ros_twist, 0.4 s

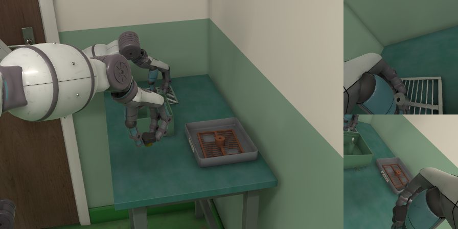R 632 -283 992, 0 0 -100, 84 55 0, 32, tips 21 30 153, 31 83 155, 6 83 154. L 746 331 827, 0 -1 -100, -83 -56 1, 24, tips 21 -35 154, 30 -80 155, 5 -79 155. Base. Camera 553 -1256 1579, 13 87 -48, 98 -17 -4

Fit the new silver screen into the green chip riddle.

right_twist: {linear: {x: 0.000, y: 0.000, z: 0.000}, angular: {x: 0.00, y: 0.00, z: 0.00}}
right_gripper: {position: 0.018}
right_thumb: {thumb_x: 0.000, thumb_y: 0.000, thumb_z: 0.000}
right_index: {index_x: 0.000, index_y: 0.000, index_z: 0.000}
right_middle: {middle_x: 0.000, middle_y: 0.000, middle_z: 0.000}
left_twist: {linear: {x: 0.001, y: 0.002, z: 0.024}, angular: {x: 0.00, y: 0.00, z: 0.00}}
left_gripper: {position: 0.007}
left_thumb: {thumb_x: 0.002, thumb_y: -0.032, thumb_z: -0.010}
left_index: {index_x: -0.002, index_y: 0.023, index_z: -0.008}
left_middle: {middle_x: 0.000, middle_y: 0.016, middle_z: -0.005}
cmd_vel: {linear: {x: 0.000, y: 0.000}, angular: {z: 0.000}}
